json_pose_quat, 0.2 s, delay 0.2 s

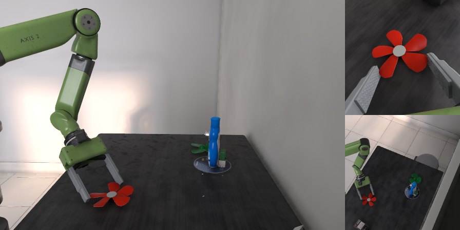R 244 -214 22, 6 -76 -64, -100 -6 -2, 86. Camera -29 -768 388, 65 71 -28, 73 -68 0
{"arm": {"position": [0.244, -0.214, 0.022], "rotation": [0.284, 0.657, -0.624, 0.314], "gripper": 0.086}}

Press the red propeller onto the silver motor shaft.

{"arm": {"position": [0.298, -0.206, 0.076], "rotation": [0.178, 0.500, -0.753, 0.389], "gripper": 0.067}}
